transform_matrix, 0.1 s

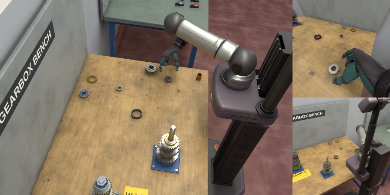R 353 -272 58, -15 56 -82, 97 25 0, 54, tips 15 0 124, 15 94 125, 6 43 74, -10 40 66, -21 39 59. Base. Camera 389 967 1236, 4 -65 -76, -99 -14 6
matrix: -0.208 0.967 -0.148 0.353 0.789 0.255 0.559 -0.272 0.578 -0.001 -0.816 0.058; gripper: 0.054; thumb: 0.015 0.000 0.124; index: 0.015 0.094 0.125; middle: 0.006 0.043 0.074; ring: -0.010 0.040 0.066; little: -0.021 0.039 0.059
base: 0.000 0.000 0.000

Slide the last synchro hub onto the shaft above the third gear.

matrix: -0.208 0.967 -0.148 0.352 0.789 0.255 0.559 -0.267 0.578 -0.001 -0.816 0.050; gripper: 0.047; thumb: 0.015 0.005 0.124; index: 0.015 0.088 0.125; middle: 0.006 0.044 0.074
